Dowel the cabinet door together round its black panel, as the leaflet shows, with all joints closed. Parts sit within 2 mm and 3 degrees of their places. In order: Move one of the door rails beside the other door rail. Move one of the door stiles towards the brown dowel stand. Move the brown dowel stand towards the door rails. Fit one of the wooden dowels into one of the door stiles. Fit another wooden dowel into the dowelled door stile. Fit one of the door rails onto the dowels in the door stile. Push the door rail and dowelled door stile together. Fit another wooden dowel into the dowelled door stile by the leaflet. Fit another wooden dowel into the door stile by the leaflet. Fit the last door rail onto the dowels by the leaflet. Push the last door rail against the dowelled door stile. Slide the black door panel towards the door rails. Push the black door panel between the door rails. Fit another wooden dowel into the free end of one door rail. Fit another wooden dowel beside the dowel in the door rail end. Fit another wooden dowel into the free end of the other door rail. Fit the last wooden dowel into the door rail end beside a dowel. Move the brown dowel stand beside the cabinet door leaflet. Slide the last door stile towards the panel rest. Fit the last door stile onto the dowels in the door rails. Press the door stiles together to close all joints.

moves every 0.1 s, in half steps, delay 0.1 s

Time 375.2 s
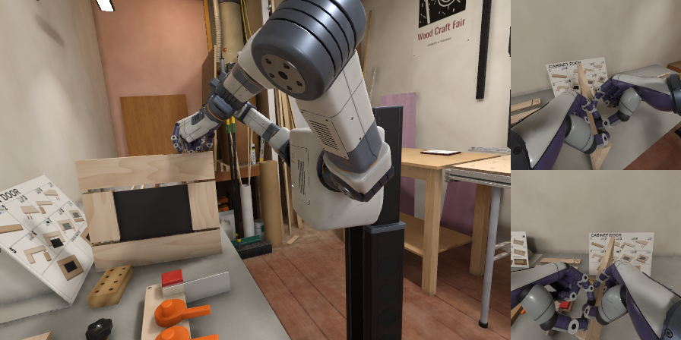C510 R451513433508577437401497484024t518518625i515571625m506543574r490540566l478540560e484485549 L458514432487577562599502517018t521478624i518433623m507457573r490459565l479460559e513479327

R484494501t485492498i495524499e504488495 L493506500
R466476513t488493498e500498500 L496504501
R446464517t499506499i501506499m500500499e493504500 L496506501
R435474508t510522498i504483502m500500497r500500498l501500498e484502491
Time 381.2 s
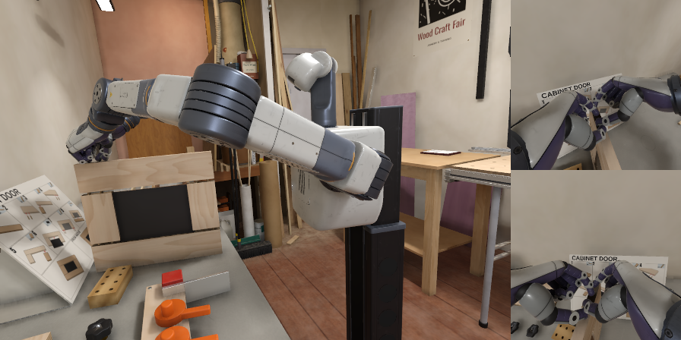C510 R387514423507577436401496484016t522526623i518569624m506544565r490541558l478541553e458497520 L394515421485577562598505517010t521466622i518426625m507456568r490460560l479460554e486495342

R483590490m500500504r500499503e493528493 L486582507t495509502i497503500m500499498l500499499e490528507
Rm500500503r500500503l501499503e493518493 L484578508i497503500m500500501r500499501l500500501
Rt492492502i496502501m500500503r500500503 Lt494512503m500500503r500500502l500500502
Rt492491502 Lm500500504r500500503l500501503
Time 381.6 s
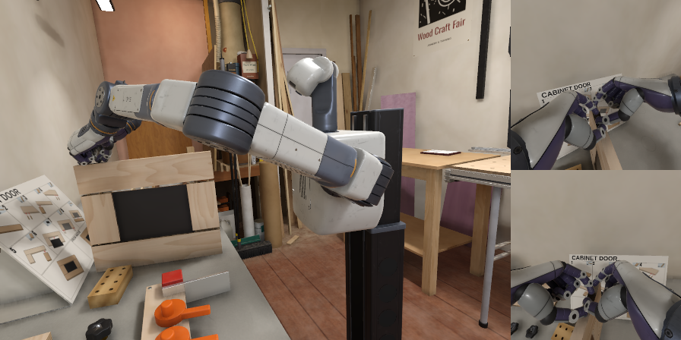C510 R387515423506576436401495484015t523528623i519572625m506544570r491541563l479539557e458498520 L394516421484577562598506518009t521464621i519424625m507456567r490459560l479460554e486496342

Rm500500502l500500501 Lt494513503i497503500m500500503r500500503
Rl500500501 Li496503501m500500503l501501502
R482580488r499500501 L483572507i498503501r500500502
R485566488m500500501l500500501 L484558508t493515504i498501501m500500502l500500502
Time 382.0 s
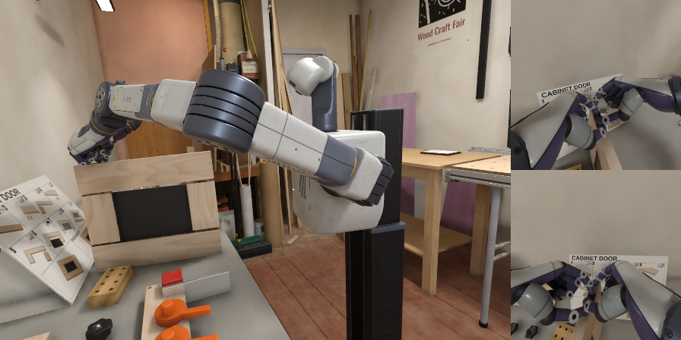C510 R387515423506576436401494484015t523528623i519572625m506544572r490541564l479539558e458498520 L394516421484577562598506517010t522465621i519424625m507456571r491459563l479461557e486496342

R486552490 L486542507t493518504i498499501m500500502r499500502l500500502
R489536491i496503501 L488526508t493519503i497498500m500500503r499500502
R494522492 L494510506t492520503i497496501r500500502l500500502
R497512492 L500492500t491520502l500500501
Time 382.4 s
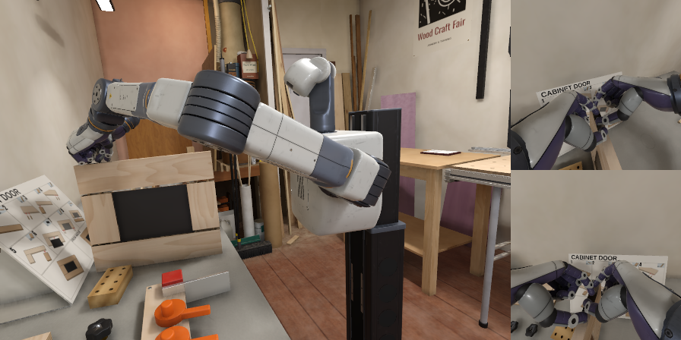C510 R386515423508578438401498484017t520525624i517570625m506544573r490541565l479539559e458497519 L394515421489578561599501517024t520478624i517423626m507456574r490459566l479461559e486496343

R499506496 L511476495t491517501i497495501r500501501
Rt495499500i498502500 L543468493t492512499i497498499
R502508499i499503500 L573468494t500500499i499500499e545470463
R502508499 L579482500t503495500e548472463
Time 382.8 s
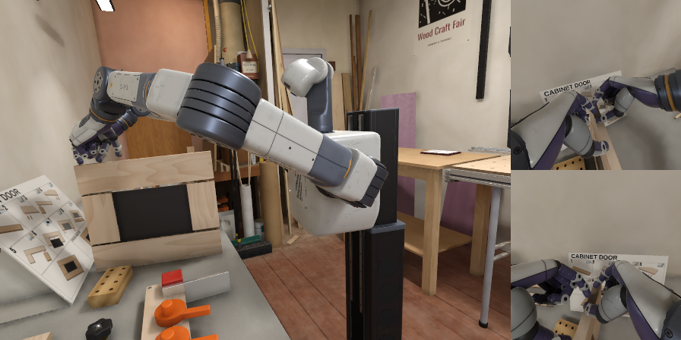C510 R386514423509579439401499484019t518523624i515570625m506544573r490541565l479539559e459496518 L402510420490579561599500517038t512492624i515420625m507456575r490460566l478461560e491492340

L569498509t503494500e539480472
Rt498495500i500503500 L561506515i500501500e530486477
L559506516t501498500e527488479
L561504515e528486481
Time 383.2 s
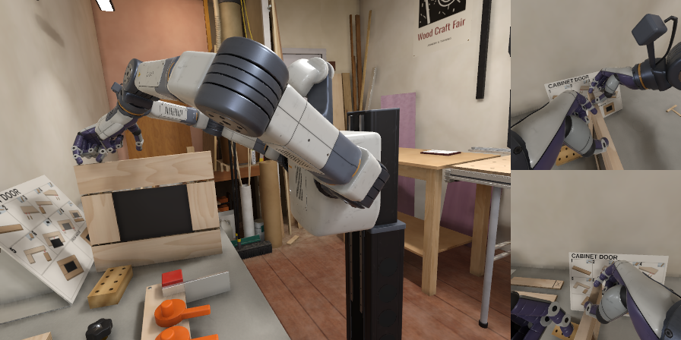C510 R386514423510579439401500484021t517523624i515572625m506544573r490541565l479539559e458496518 L415509422490579561599500517032t515486624i515421625m507456575r490460566l478461560e498488335

L562506514e528488484
L561506515e528488484
L562506516e527488487
L561504515e525488488
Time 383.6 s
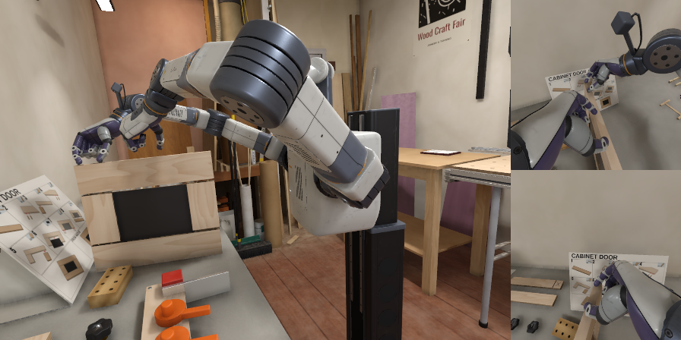C510 R386514422510579439401500484022t517522624i515573625m506544573r490541565l479539559e458496518 L428510425490579561599500517032t515485624i515421625m507456575r490460566l478461560e504485331

L561504515e525488488
L561506515e525488490
L563506515e526488492
L578506520e530486492
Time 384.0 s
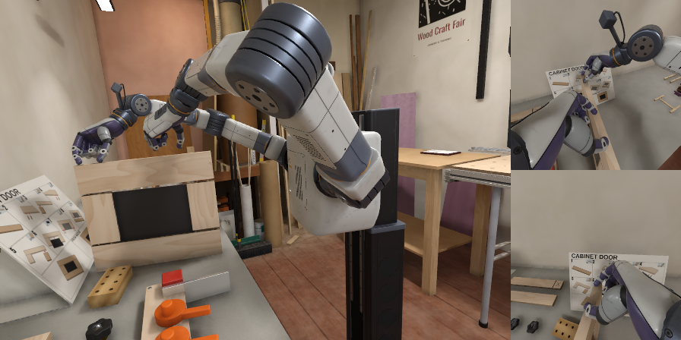C510 R386514422510579439401500484022t517522624i516573625m506544573r490541565l479539559e458496518 L441511428490579561599500517032t515485624i515421625m507456575r490460566l478461560e509483329

L587506521e532482493
L576508519t500491499i501509499m500500499r500500499l501500499e527484497
L548514514t500496500i500503500m499500500r500499500l501500500e516490499
L522520507t501488499i501511499m500500498r500499499l500500499
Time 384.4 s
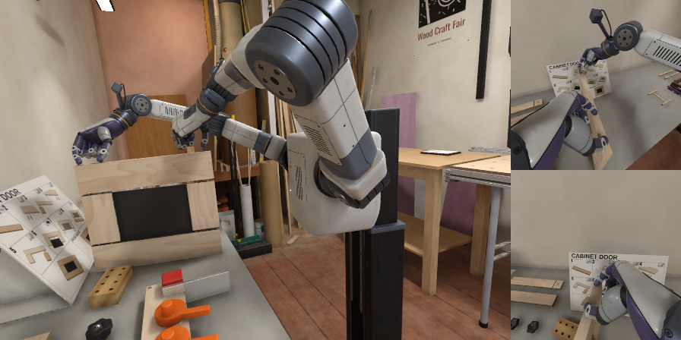C510 R386514422510579439401500484022t517521624i515574625m506544573r490541565l479539559e458496518 L457512432490579561599500517024t515480624i515427625m506456574r490460566l479461559e515479329

Rr500500501 L504522502t500502501i500498501m499500500r500500501l500500501
R500500500t498496501i500502501m500500501 Lm500500501
R508494502t498495501i500504501l500500501e508488504 Lm500500501
R539484508t498494501i500505501m500500501e521478527 L498508501t497506500i499495500
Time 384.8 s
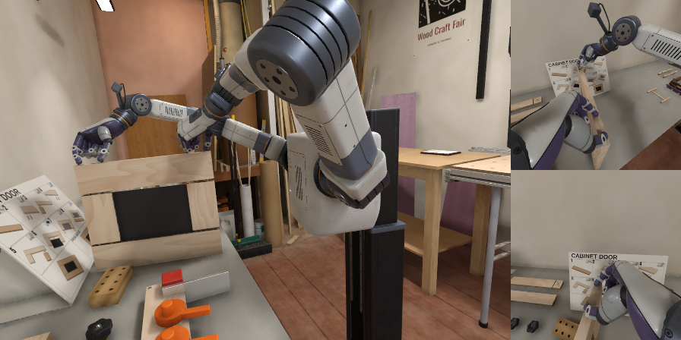C510 R388514423510579439401500484028t516518624i515576626m506544574r490541565l478539559e459496518 L457514432490579561599499517021t518478624i516428625m506456574r490460567l479461560e515480328

R569478516i500503500m500500501e531474546 Lt496506500
R578482520e533478553 Lt496506500i498495500r500500499
R567492517e529484543 Lt495506501
R558496514e526488538 Lt495506501i498496501
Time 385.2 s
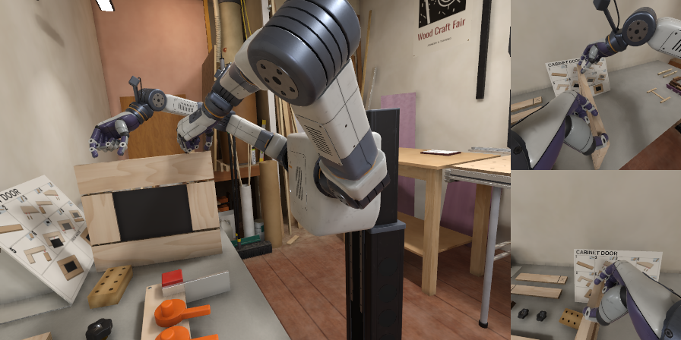C510 R401511426509579439401500484031t515515625i515579626m506543574r490541566l478539559e465491527 L457514432490579561599500517025t517481624i515425625m506456574r490460566l479461560e514480328

R556498515e527488537
R559496516 Lt495505500i499497500
R559496516
R559496516
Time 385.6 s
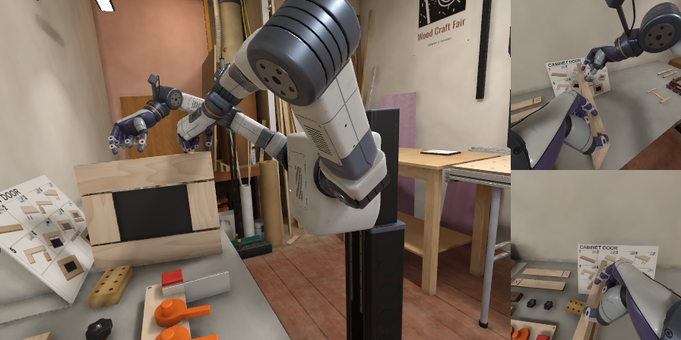C510 R413510429509579439401500484031t515515625i515579626m506544574r490541566l478539559e471489535 L457514432490579561599500517026t516482624i515424625m506456574r490460566l479461560e515480328

R558498514 Lt494505500
R559496513e529492529
R559496513e529492529 Lt494504500
R559496516e529494529
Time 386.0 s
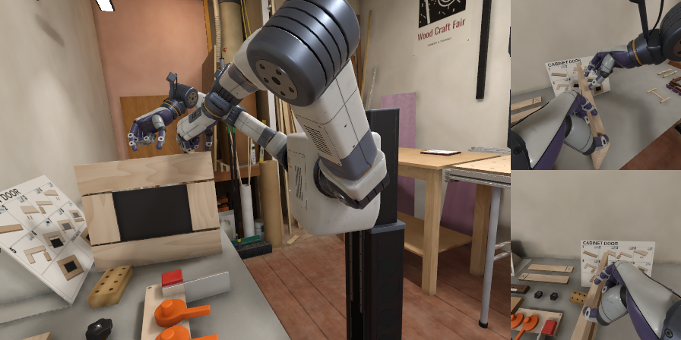C510 R427509432509579439401500484031t515515625i515579626m506544574r490541566l478539559e477488541 L457514432490579561599499517027t516482624i514424625m506456574r490460566l479461560e515480328

R564496517e529496529 Lt493504500
R583496519e536496536 Lt496501500i501500500l500500499
R598500516t500503500i500499500e539496536 Lt498495500i501506500m500500499r500500499l500500498
R584514503t500509499i500493499m500500499l501500499e529494521 Lt499490499i501510499m500500497r500500497l501500497
